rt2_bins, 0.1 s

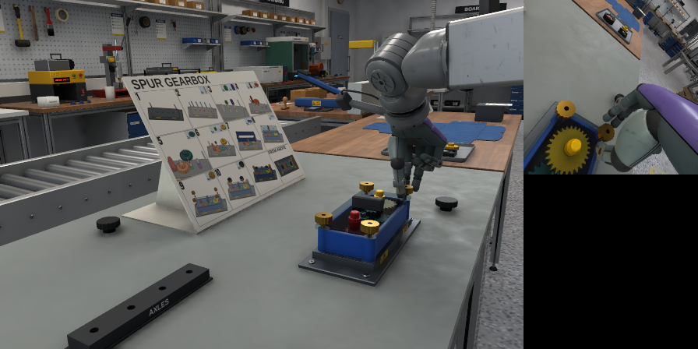R 715 -147 926, -1 1 -100, 24 -97 -1, 31, tips 15 24 122, 24 70 123, 6 70 123, -8 28 68, -17 31 60. Base. Camera 304 483 1137, 77 -59 -25, -62 -79 -2

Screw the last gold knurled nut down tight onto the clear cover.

0 128 128 128 128 128 169 172 128 128 128 128 128 128 128 128 128 128 128 128 128 128 129 128 128 128
